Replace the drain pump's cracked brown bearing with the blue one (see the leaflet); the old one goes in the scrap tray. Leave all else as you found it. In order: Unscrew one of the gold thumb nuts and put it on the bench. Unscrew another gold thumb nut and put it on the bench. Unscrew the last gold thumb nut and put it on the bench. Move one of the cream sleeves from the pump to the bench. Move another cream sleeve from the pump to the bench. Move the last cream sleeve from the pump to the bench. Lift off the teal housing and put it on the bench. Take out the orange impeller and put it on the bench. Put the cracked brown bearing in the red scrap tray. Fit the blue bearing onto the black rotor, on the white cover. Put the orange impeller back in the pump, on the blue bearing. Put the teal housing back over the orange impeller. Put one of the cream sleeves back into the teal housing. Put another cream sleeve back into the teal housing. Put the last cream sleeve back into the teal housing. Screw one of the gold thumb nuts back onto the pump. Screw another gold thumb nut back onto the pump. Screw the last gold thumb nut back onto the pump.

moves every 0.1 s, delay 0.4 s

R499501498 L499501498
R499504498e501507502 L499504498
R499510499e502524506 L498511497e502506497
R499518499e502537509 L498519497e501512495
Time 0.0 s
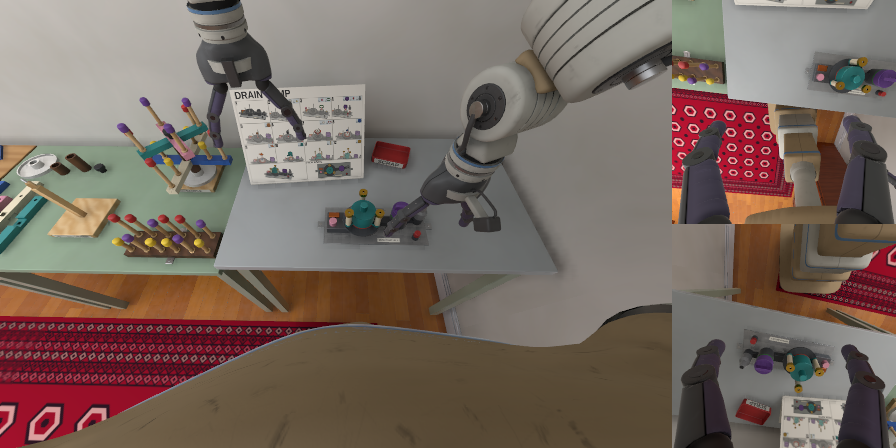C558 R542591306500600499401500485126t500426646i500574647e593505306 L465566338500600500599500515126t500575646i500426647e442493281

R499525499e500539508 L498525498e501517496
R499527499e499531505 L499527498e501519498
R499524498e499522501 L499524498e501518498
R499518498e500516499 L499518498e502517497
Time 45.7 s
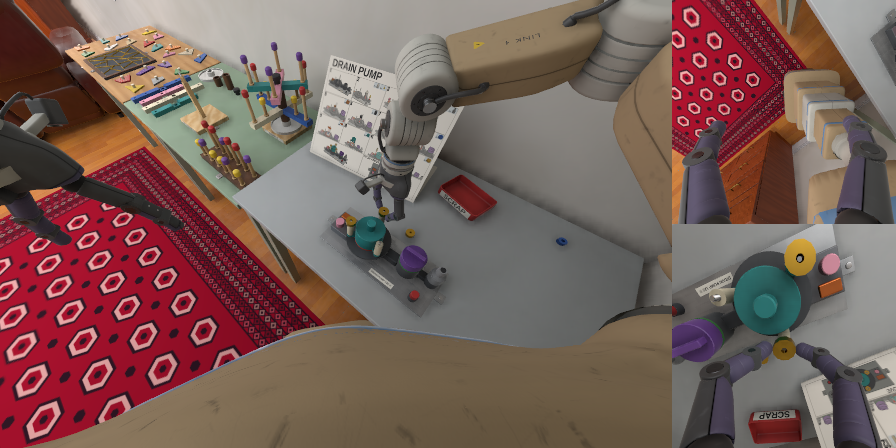C558 R527614332500600500457500590025t500478645i500520646e566522320 L423565290500600500599500515126t500575646i500426647e377486254

R499501503500490499500t500509497i500486495
R498502503500472500500t500515493i500477489e523494496
R498502503500454500500i500478490
R499501502500445500500t500516494i500477491
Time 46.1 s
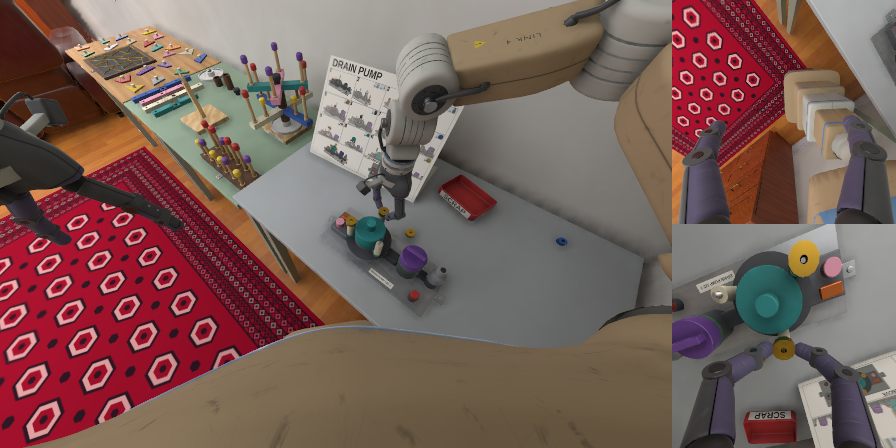C558 R527614332500600500452500588021t500481646i500519647e566522320 L423565290500600500599500515126t500575646i500426647e377486254

R499501502500443500500i500478491e522490495
R499501503500444499500t500515494
R498501503500443499500i500477490
R498501503500442500500
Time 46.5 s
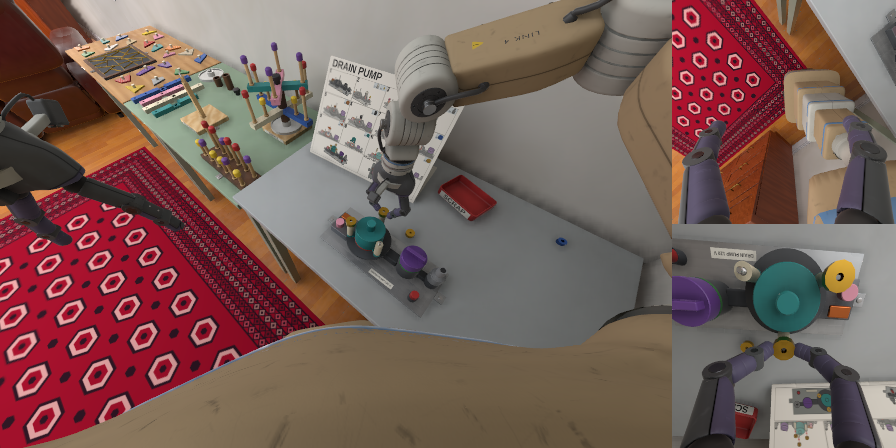C558 R527614332500600500411500547018t500482645i500517646e566520320 L423565290500600500599500515126t500575646i500426647e377486254

R499501503500444500500e521490495
R499501502500443499500
R499501502500444499500e523496497
R499501503500442500500
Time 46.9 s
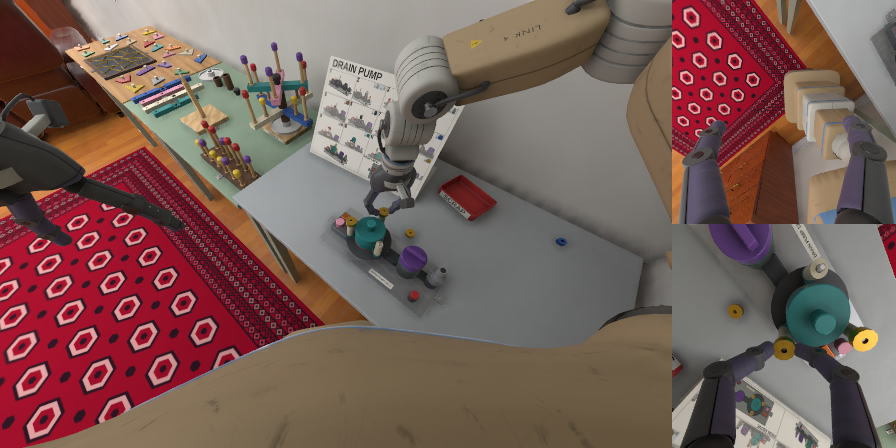C558 R527614332500600500406500465018t500482645i500517646e564517319 L423565290500600500599500515126t500575646i500426647e377487254

R499501503500443500500
R499501503501443499500e524497497
R499501503501443499500
R499501503500444500500e526499498
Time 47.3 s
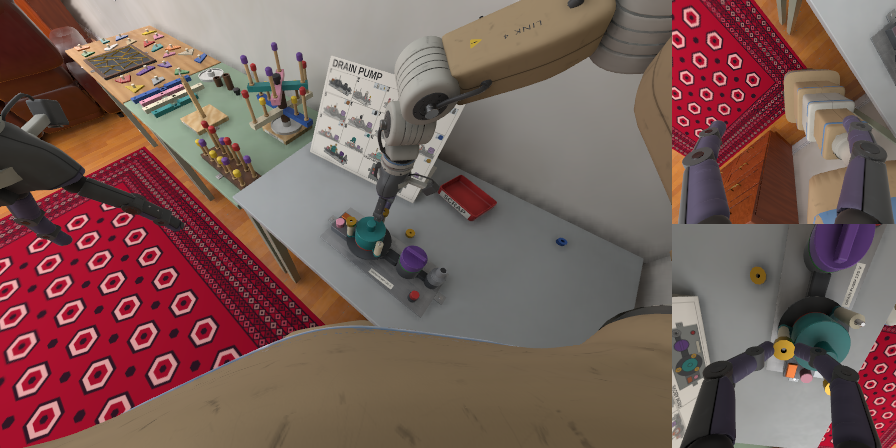C558 R527614332500600499464499407018t500482645i500517646e563515318 L423565290500600500599500515126t500575646i500426647e377487254

R499501503500444500500
R499501503500443500500e525500498
R499501503500443499500
R499501503500443499500
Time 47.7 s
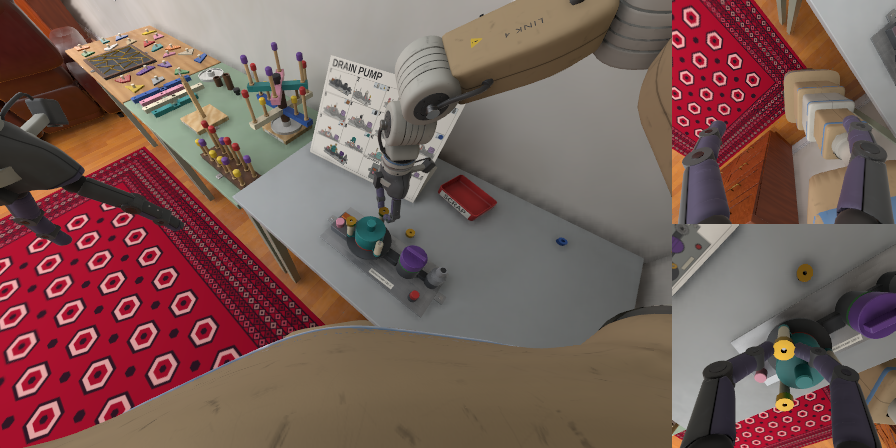C558 R527614332500600500546500411018t500482645i500517646e563514318 L423565290500600500599500515126t500575646i500426647e377486254

R499501503500443500500e527500498
R499501503500442500500
R499501503500442500500e527500498
R499501503500443500500
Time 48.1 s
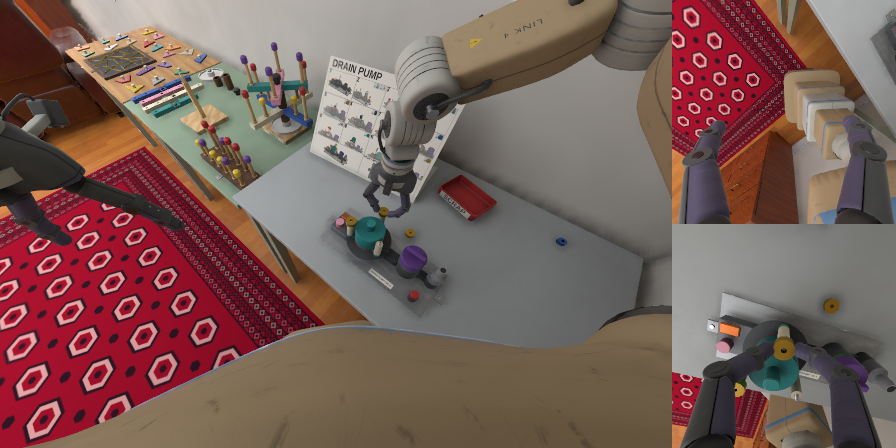C558 R527614332500600500597500475018t500482645i500517646e562513318 L423565290500600500599500515126t500575646i500426647e377487254

R499501503500444500500
R498501503501443500500
R498501503500447500500
R499501503500467499500
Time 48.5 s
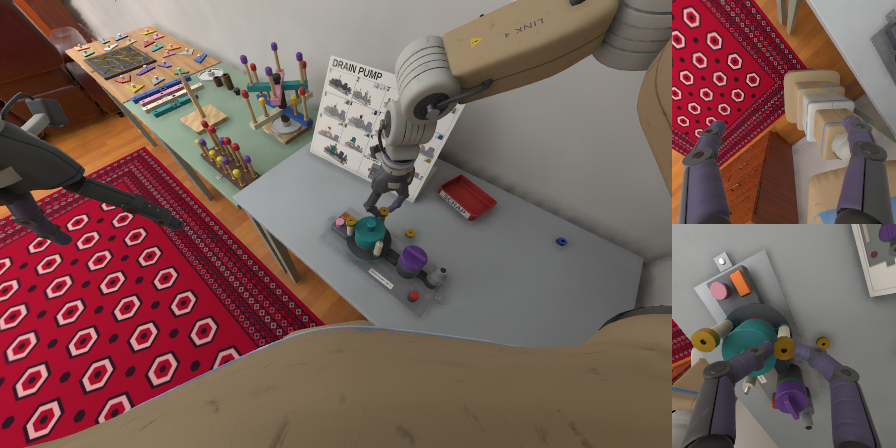C558 R527614332500600500583501556018t500482645i500517646e563514318 L423565290500600500599500515126t500575646i500426647e377486254

R498501503500487499500
hold
R499501503
Rt500512495i500483493
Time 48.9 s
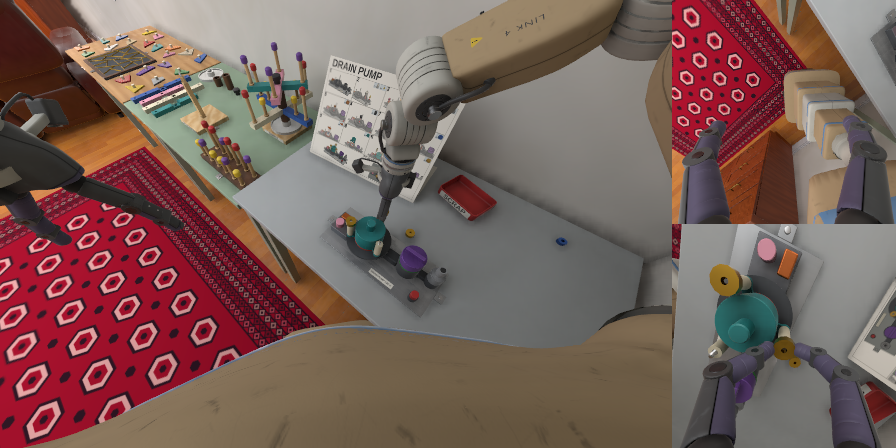C558 R527614332500600500526500596018t500482645i500517646e561511317 L423565290500600500599500515126t500575646i500426647e377486254

R499501503500502500500t500504499i500494498
R499501503500507500500t500499500i500501500
R499500503500526500500t500497500i500503500
R498499503500547500500t500496500i500504500
R498499503500556500500
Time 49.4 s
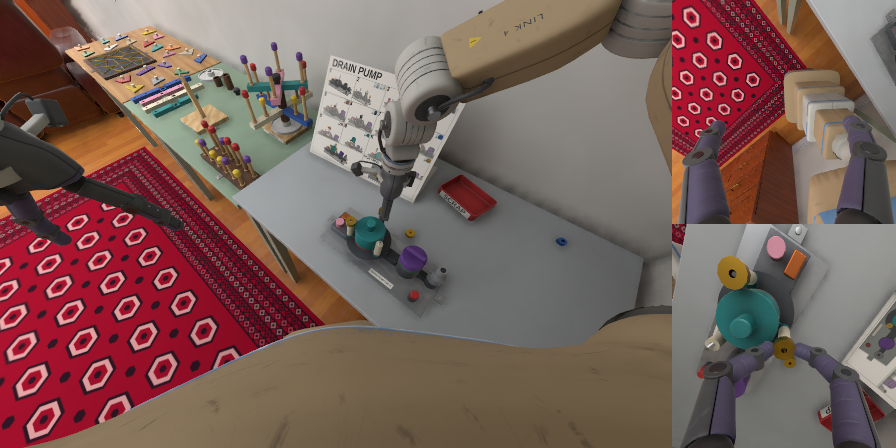C558 R527614332500600500525500597018t500482645i500517646e561511317 L423565290500600500599500515126t500575646i500426647e377486254

R499500503499559500500
R499501503499558500500t500499500i500501500
R499502504500557499500t500499500i500501500
R499502503500559499500t500498500i500501500
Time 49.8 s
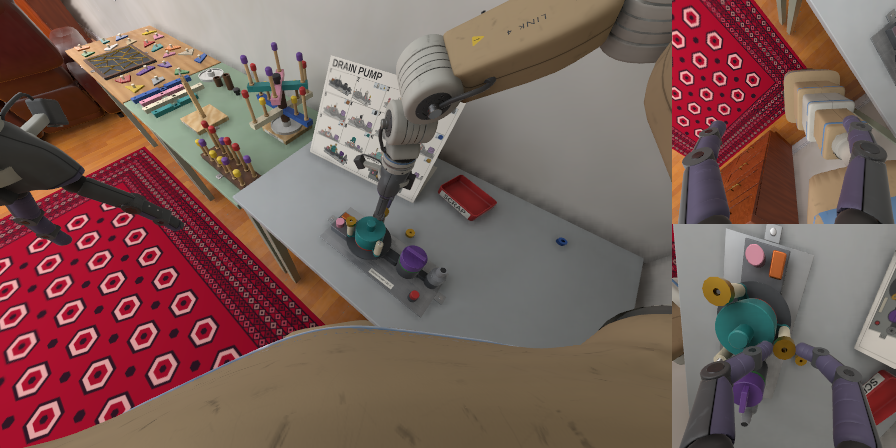C558 R527613332499600500567500574026t500478646i500521646e563514318 L423565290500600500599500515126t500575646i500426647e377486254

R498501503500560500500i500501500
R498501503500558500500e528504498
R499502503500558499500i500501500
R499502503499557500500
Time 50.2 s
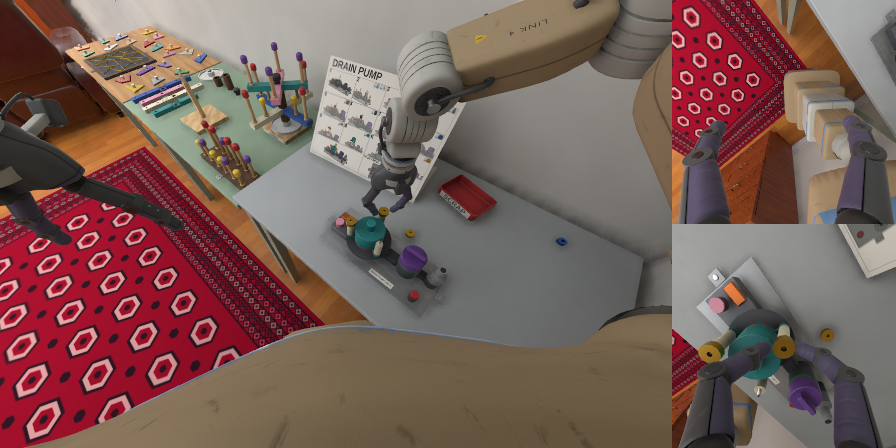C558 R527613332500600500600500496029t500477646i500523646e565518319 L423565290500600500599500515126t500575646i500426647e377486254

R499501503500557500500
R499501503500558500500e526502497
R498501503500559500500e524497496
R498501502499558500500
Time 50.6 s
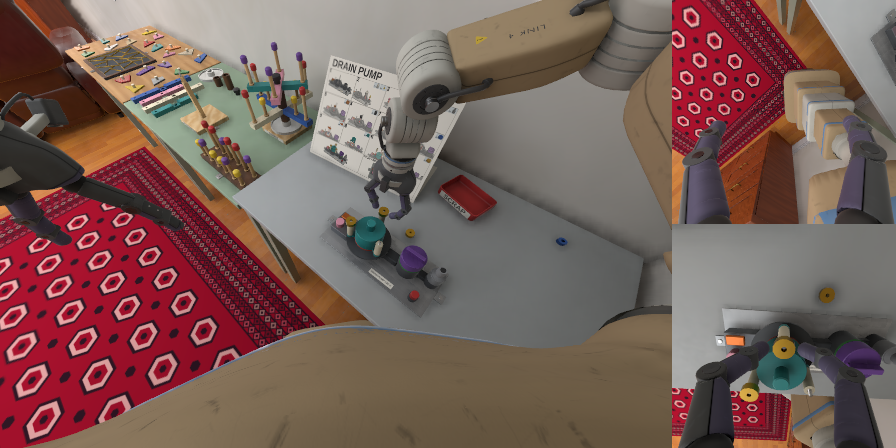C558 R527613332500600500561500421031t500475646i500524646e566521320 L423565290500600500599500515126t500575646i500426647e377486254

R498502502499559500500e525501497
R498502503499559500500e524499497
R498501503500560500500
R499501503500558500500e525498496
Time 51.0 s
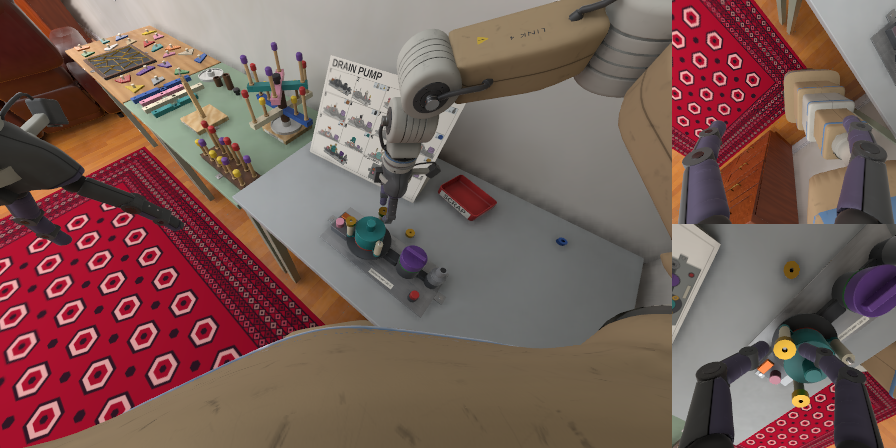C558 R527613332500600500480500402032t500475646i500524646e567521320 L423565290500600500599500515126t500575646i500426647e377486254

R499502503499557500500
R498501503499558500500e526502497
R499501503500558500500e524496496
R499502503500559500500
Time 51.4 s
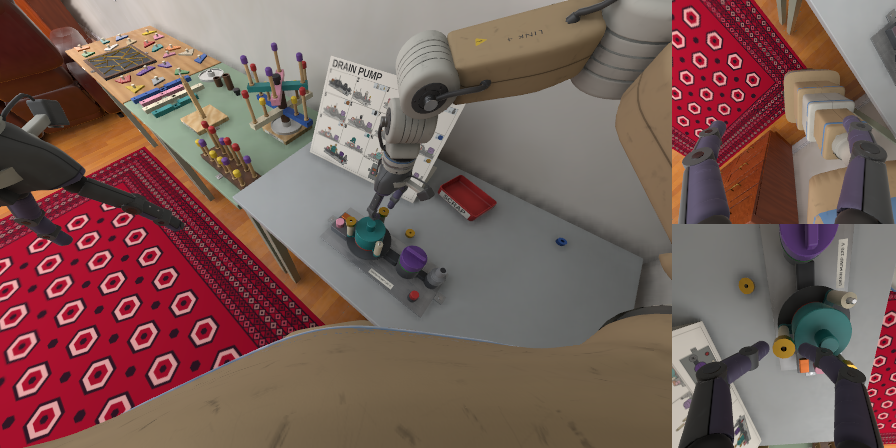C558 R527613332499600500412500453032t500475646i500524646e567522320 L423566290500600500599500515126t500575646i500426647e377487254

R498502503499559500500e526502497
R499503503499559500500e525500497
R499504503500555500500
R498503503500534500500
